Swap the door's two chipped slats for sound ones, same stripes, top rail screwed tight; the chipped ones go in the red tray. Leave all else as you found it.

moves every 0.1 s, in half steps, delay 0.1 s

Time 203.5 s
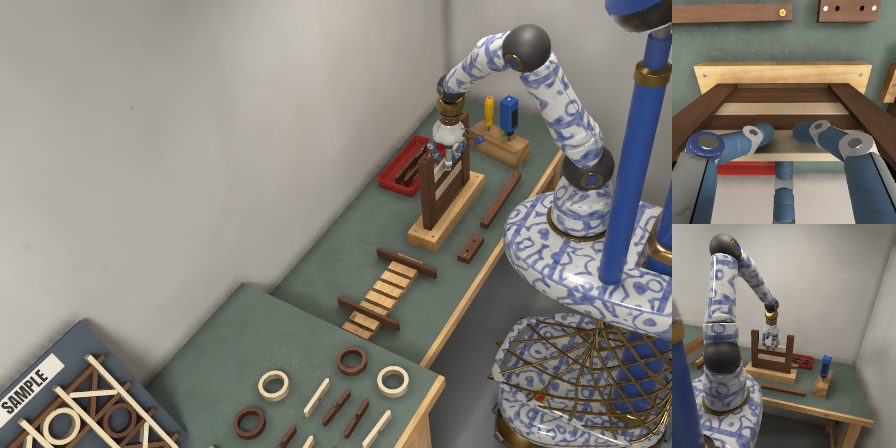C544 R531794607493600505410495457023t500480646i517509646m482510647e569680551

R502442499
R502420499
R500404500t500498500i502501500m499501500
R500398500t500500499i501500500m500500499
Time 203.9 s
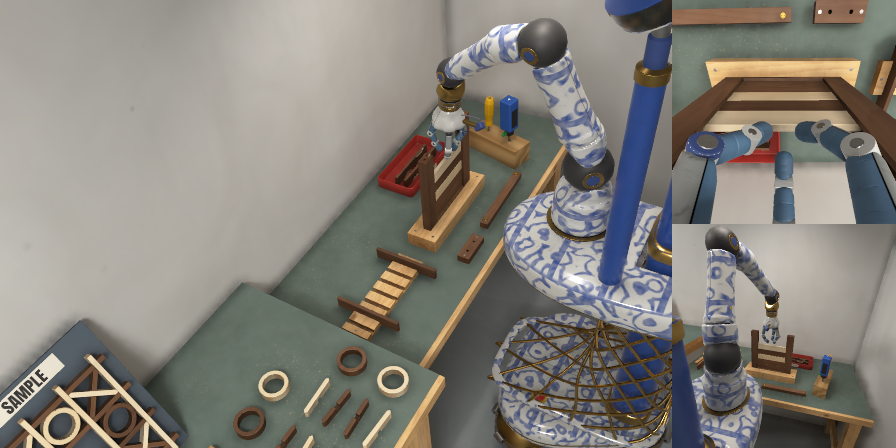C544 R531779607492600505410495457026t500479647i518510647m482510647e579676548

R497408499500502500500t500498500i502501500m498501500
R496426495500504500500
R487452484499510498500
R475474469499518498500
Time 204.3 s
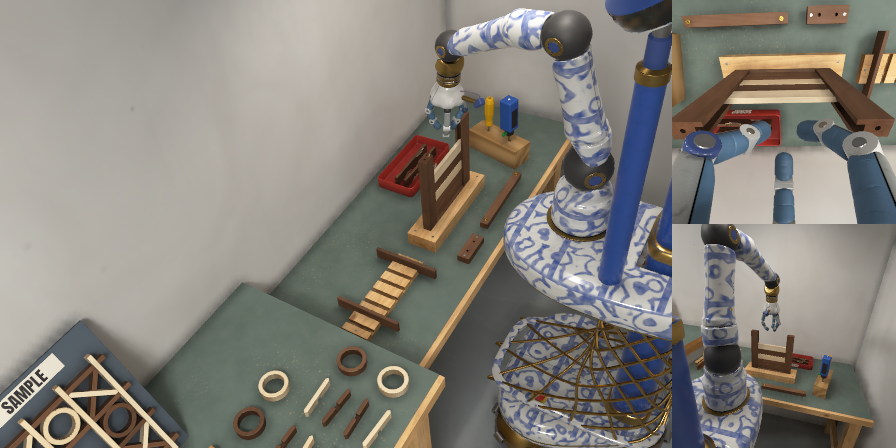C544 R530763606493600505408495460029t500477647i520511647m481511647e587674547

R462488455500526500500
R458496444500532500500
R452500435498538501500
R450502434498540501500
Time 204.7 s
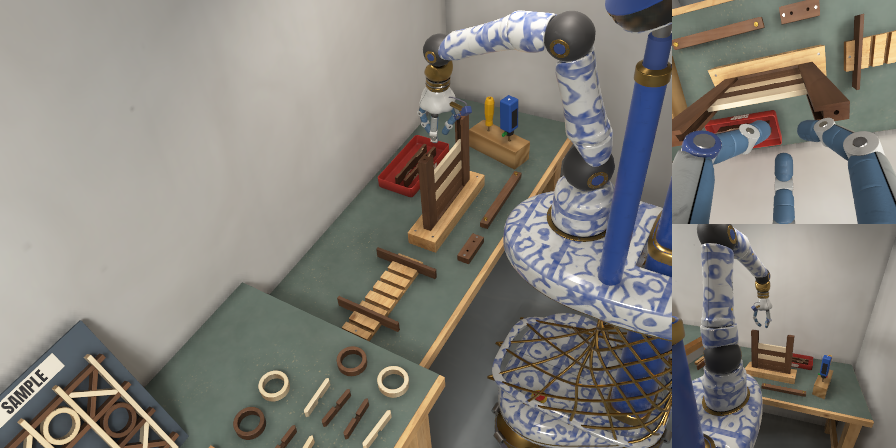C544 R520762593495600507401496486029t500477647i520511647m481511647e587674545

R450502434498540501500
R452502435498538501500e472506474
R452502433498538501500
R450502434498538501500
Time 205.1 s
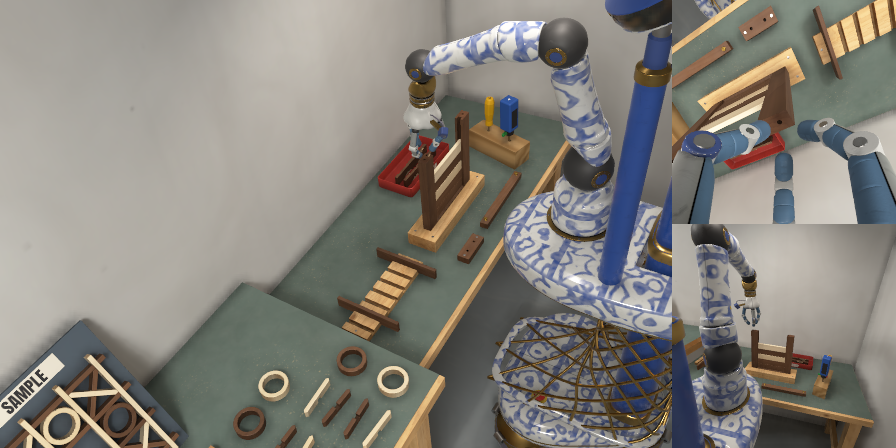C544 R511762581497600507401496510029t500477647i520511647m481511647e581675540

R450502434498540501500
R452504435498540501500
R451510431500540500500
R447522428500538500500
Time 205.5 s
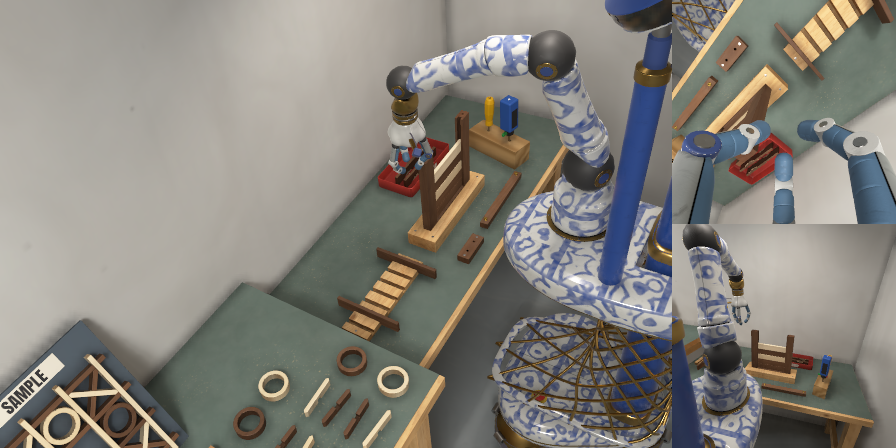C544 R501763567499600507408497539029t500477647i520511647m480511647e574678534

R447540428499536503500
R448556430499534503500
R451570431499528503500
R454578434498524501500e445544453
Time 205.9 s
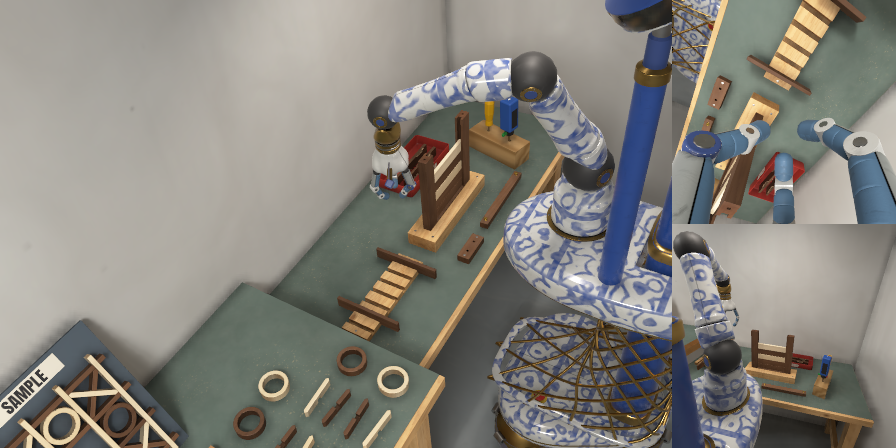C544 R490774552501600507420497560029t500477647i520511647m480511647e563684525

R455582436499524503500
R457582436499524503500
R457582437499524503500
R456582438501524502500
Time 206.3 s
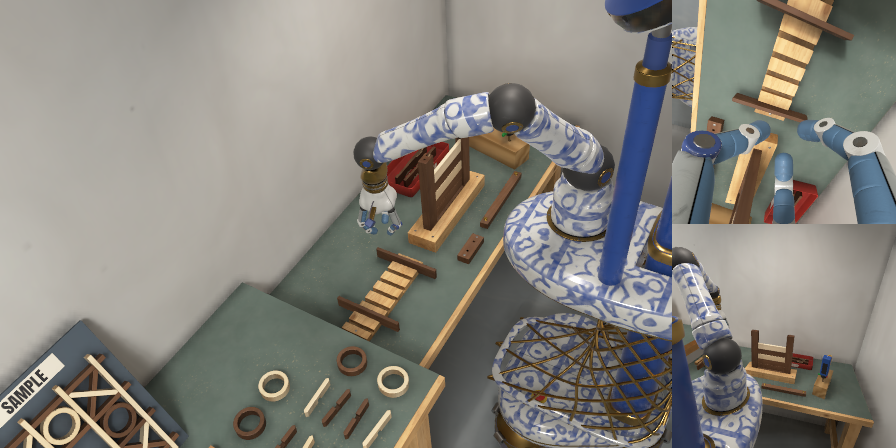C544 R481791538502600507432497573029t500477647i520511647m480511647e551695516

R455582436501524502500
R455582436499524503500
R456582438499524503500
R456582438499524503500
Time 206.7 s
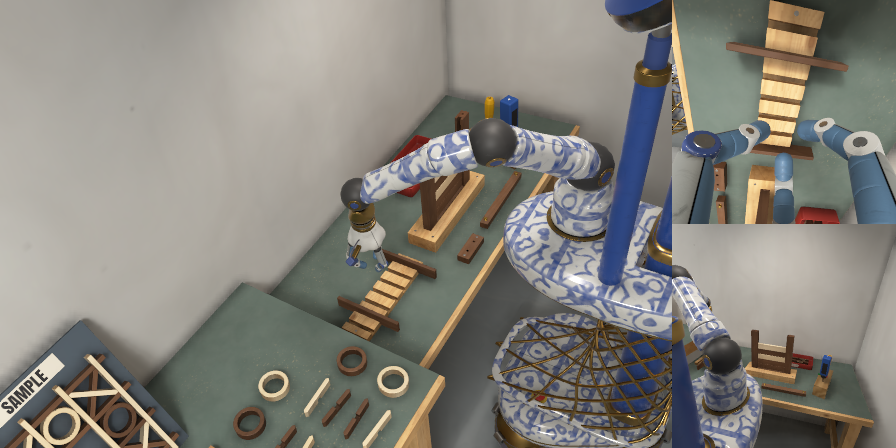C544 R472808525504600507446496584029t500477647i520511647m480511647e542710509

R460584445498520501500
R470584458499516503500
R479574476499510503500e478560487
R491556489e485542491
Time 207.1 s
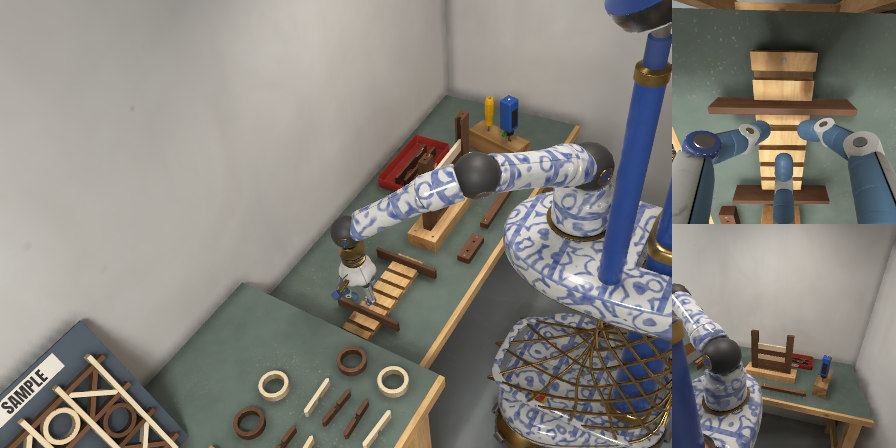C544 R465826515505600506456496590029t500477647i520511647m480511647e534726505

R497532499
hold
hold
R500500500
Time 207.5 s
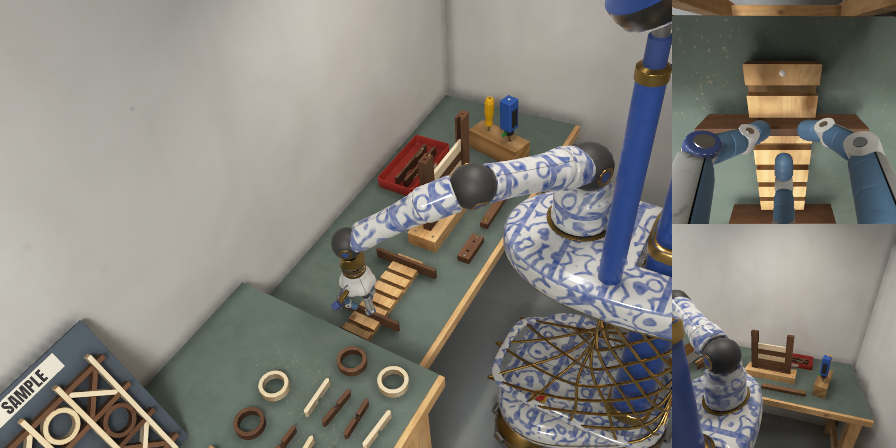C544 R465830515504600506456496590029t500477647i520511647m480511647e534728505

hold
R500512500
R503530501t500501500i499500500m501500500
R503542501t500503499i496498499m504498499
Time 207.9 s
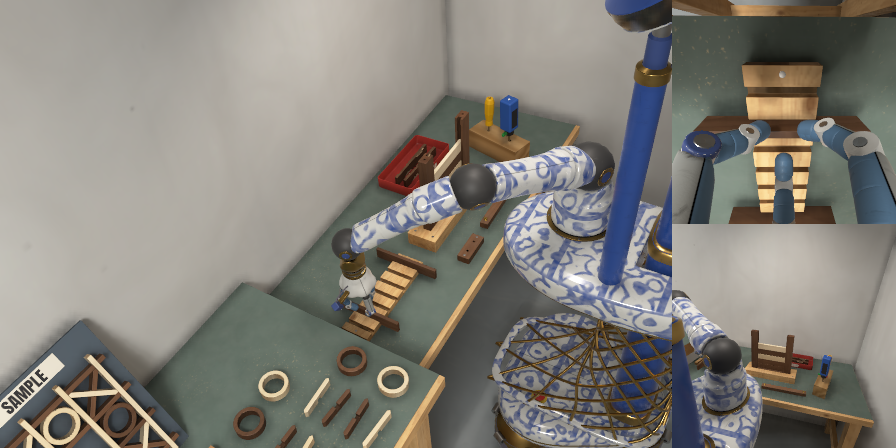C544 R465833515504600506456496590029t500477647i520511647m481511647e533730505

R501542502t500506498i493496497m507496497
R500528500t500501500i499499500m501500500
R500512500
hold
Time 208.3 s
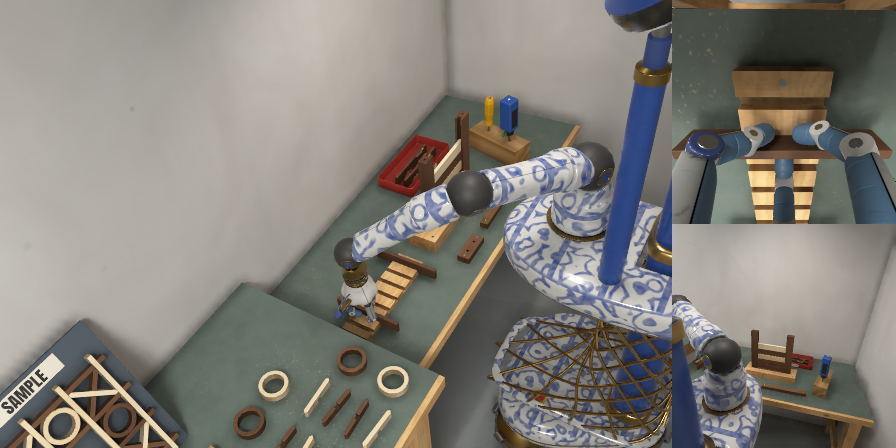C544 R465839515504600506456496590022t500481646i516509646m484510646e532734505

Ri501501501m499500501
Rt500503501i497498501m503498500
Rm504497500
Rt500504501i496498500m504497500
Rt500505500i495497500m504497500
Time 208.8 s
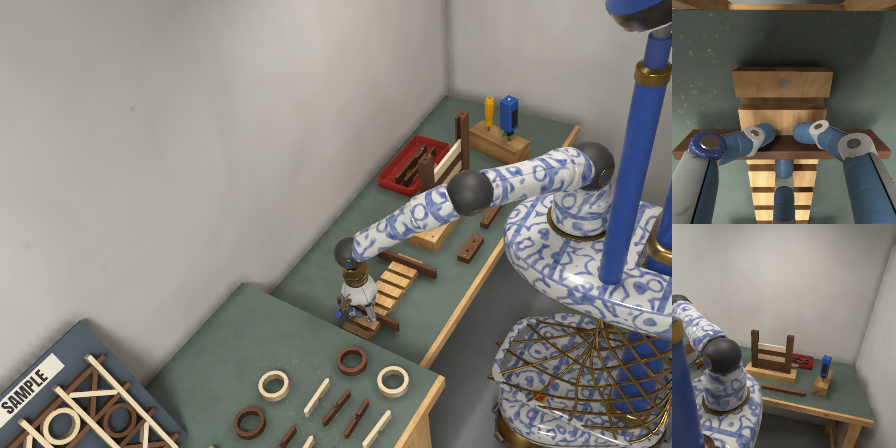C544 R465838515504600506456496590018t500483647i515508647m485509647e532733505

Rt500501499i498499499m501499499
Rt500503498i495497497m505497497
Rt500503498i495497497m506496496
Rt500504499m507496497
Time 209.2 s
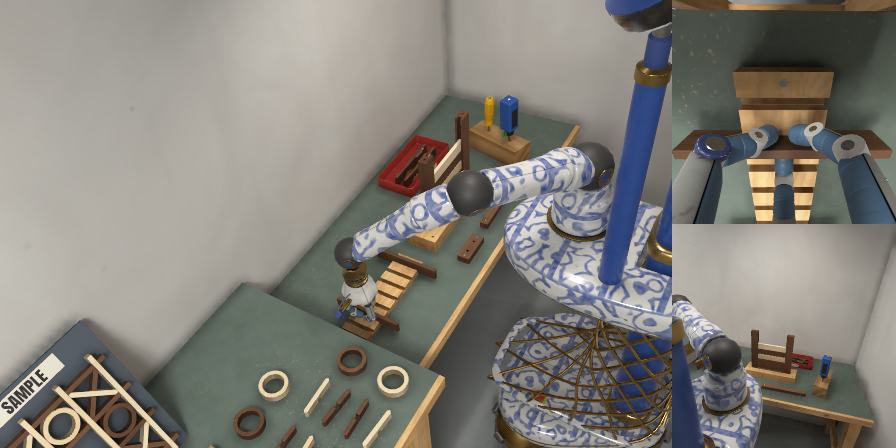C544 R465839515504600506456497590013t500486646i512506646m486508646e532734505

Ri495499498
Rt500503499
hold
hold
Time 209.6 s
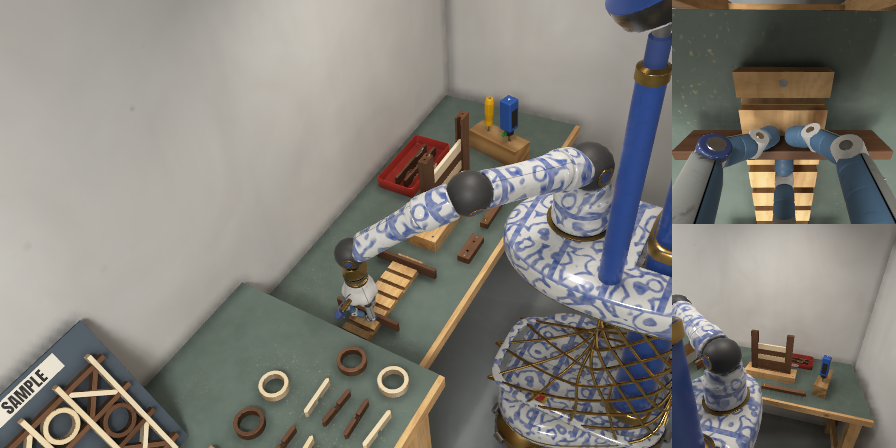C544 R465839515504600506456497590010t500487646i510504645m486508646e532734505

R500482500
R500460500i498500499m506497497
R500434500t500501499m505497497
R504418505t500501500m505497498
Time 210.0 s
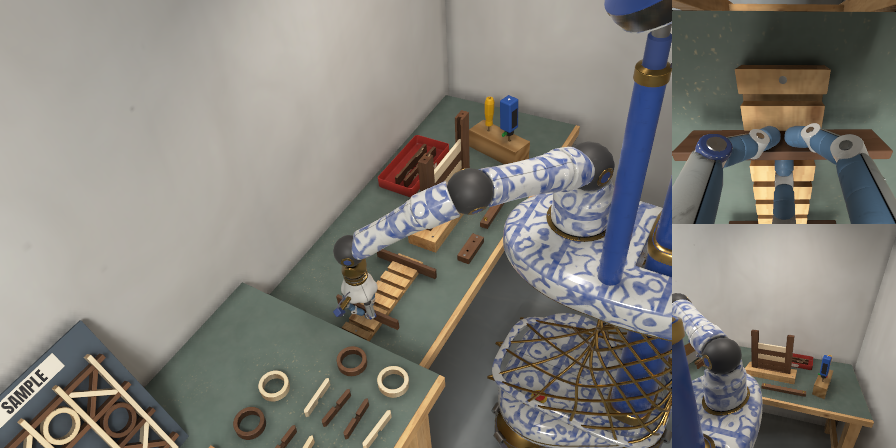C544 R465834515504600506456496590010t500487645i510504645m486508647e533729505

R512410519500494500500i498501500
R522408534497488499500m504497498
R532410547497482499500e534426521
R540412557497478497500e538424526
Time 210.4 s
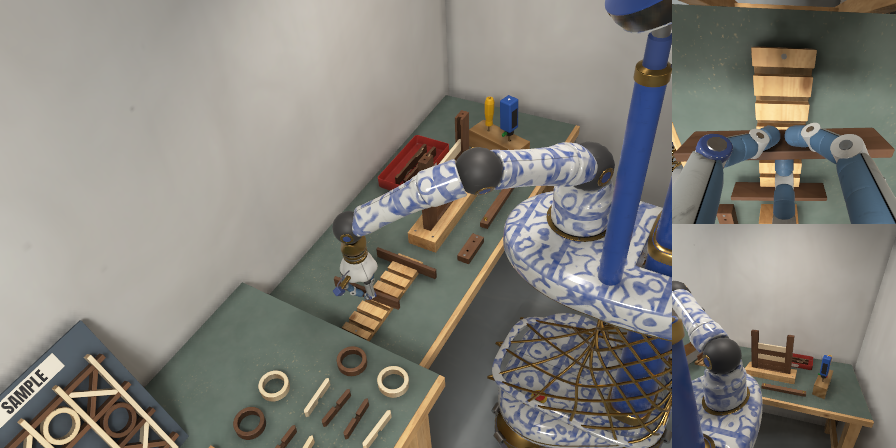C544 R468815520503600505451497587011t500487646i510504645m486508647e540714508

R544414562497478497500
R543412564497478497500
R543412564499476498500
R543414563499476498500
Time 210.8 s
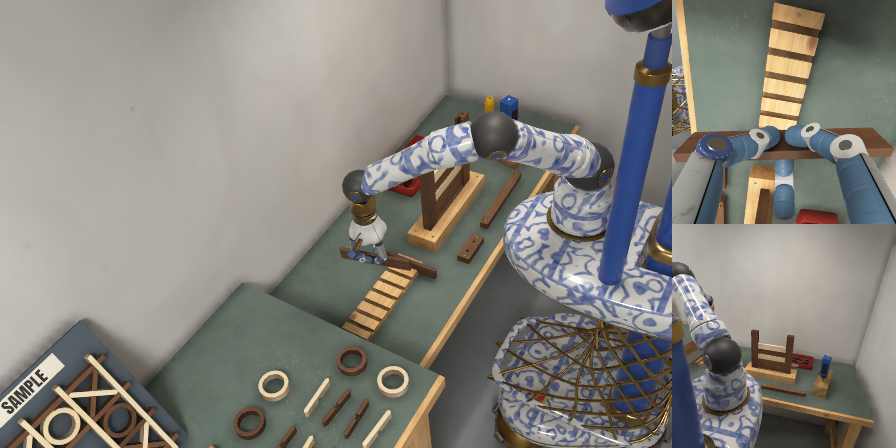C544 R477797532503600503438500578011t500487646i510504645m486508647e549698516

R543414563497476497500
R543414563497478497500
R541414563499478496500
R543414563499476496500
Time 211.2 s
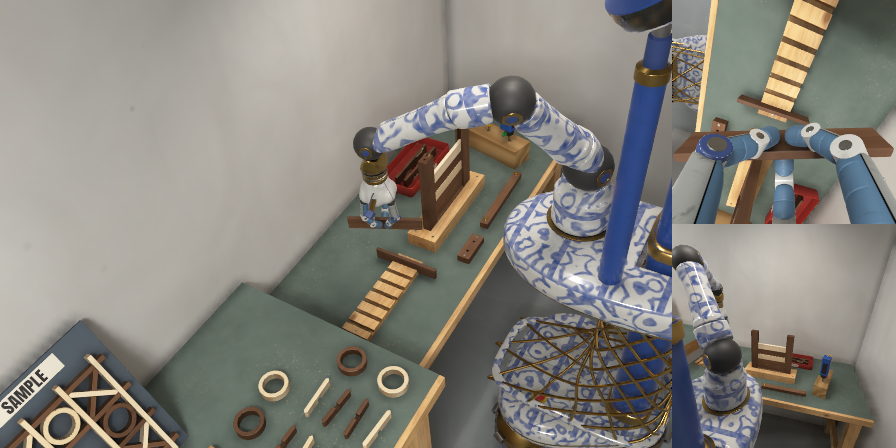C544 R487777547503600501424501565011t500487646i510504645m486508647e559687525

R543416564497474497500
R546422570497472497500e542472535
R549438573497468497500e537478533
R551456574495464498500
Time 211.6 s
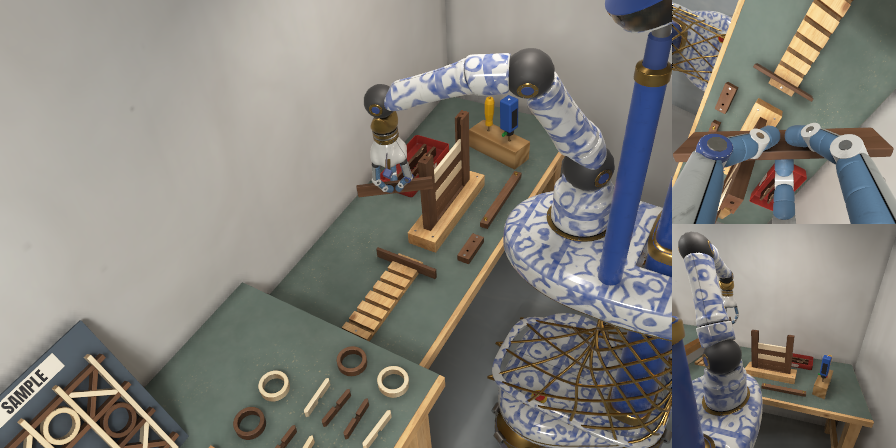C544 R495763559503600499414503551011t500487646i510504645m486508647e568680533

R551474574495462498500
R551488572495462498500
R547496567495462498500
R547498569495460498500
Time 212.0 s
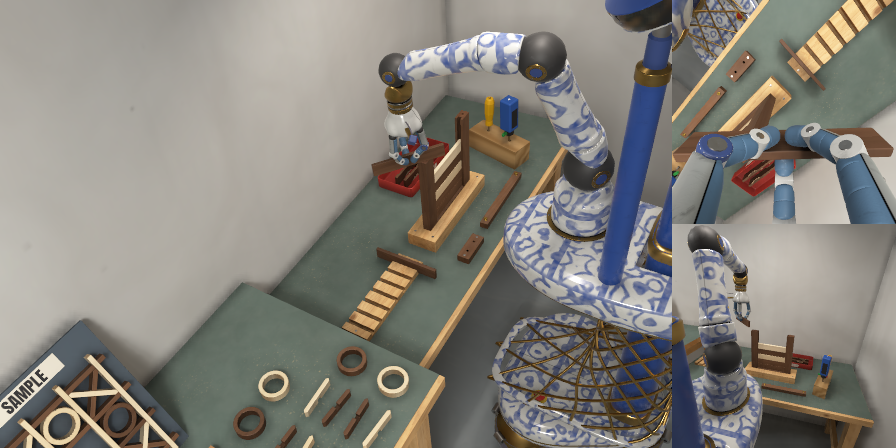C544 R506758574505600496403505525011t500487646i510504645m486508647e574678540

R547500567497460497500
R548500567497460497500
R548498565495462498500
R549498569495460498500
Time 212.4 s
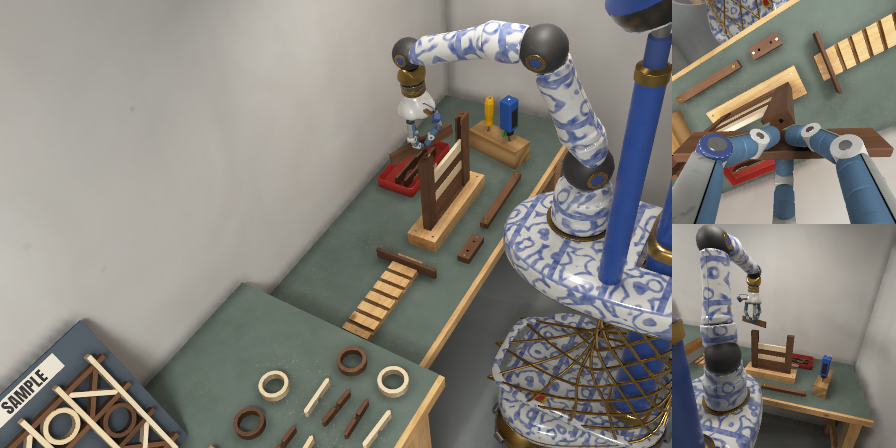C544 R516758588507600494400507496011t500487646i510504645m486508647e575677545

R547500569495460498500
R546500566495462498500i497502499m503497498
R541498559497466497500e490506517
R534500547497472497500e490506513
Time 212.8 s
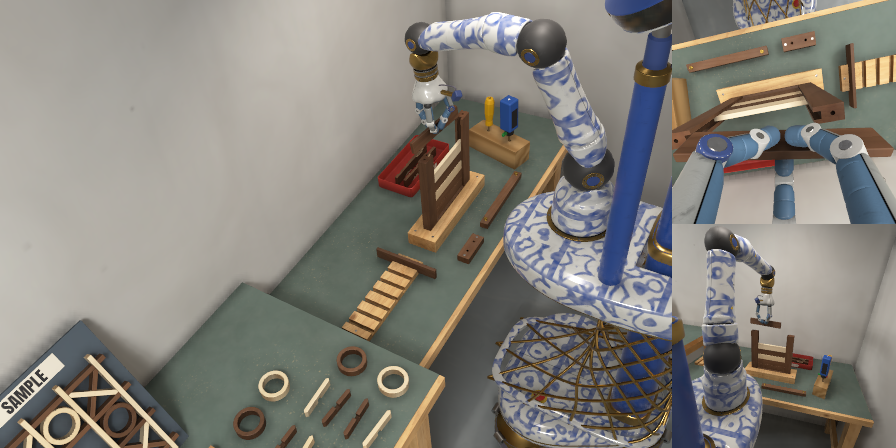C544 R526758602510599492405507469011t500487646i510504645m486508647e574678550

R524508533499480498500i499500500m505497498e491504510
R515514522500488500500
R506510510500494500500
hold
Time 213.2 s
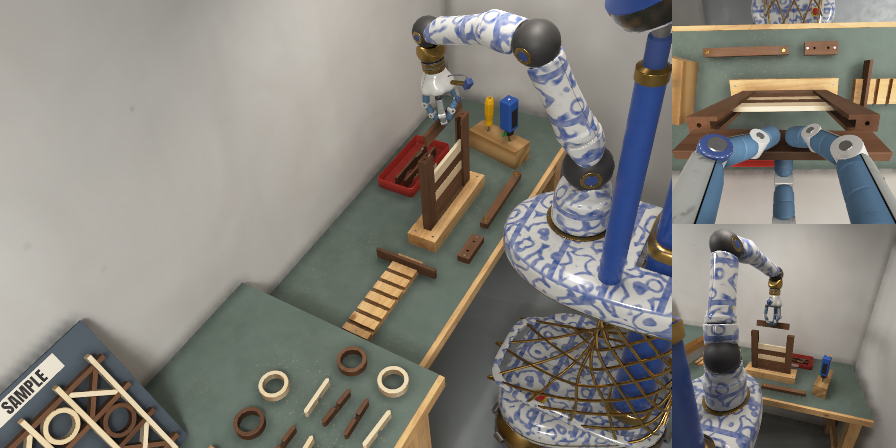C544 R530760608511599492410507457011t500487646i510504645m486508647e573679552

hold
Ri498501499
R502500499
R501512497500502496500
